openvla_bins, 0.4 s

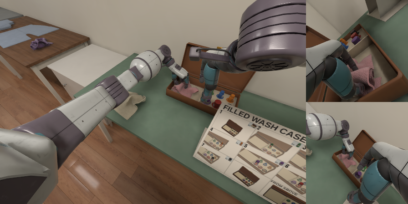R 170 -50 432, 1 62 79, 17 -78 61, 44, tips 21 14 153, 22 102 154, 9 55 93. L 199 -115 898, 25 63 74, -82 -26 50, 20, tips 21 -30 153, 22 -87 155, 8 -53 92. Base. Head 22 49. Camera 651, 0 -65 -76

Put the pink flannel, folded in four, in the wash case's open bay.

128 128 128 128 128 128 93 128 128 128 128 128 128 128 128 128 128 128 128 128 128 128 33 129 124 128 129 132 128 128 128 128 128 128 128 128 128
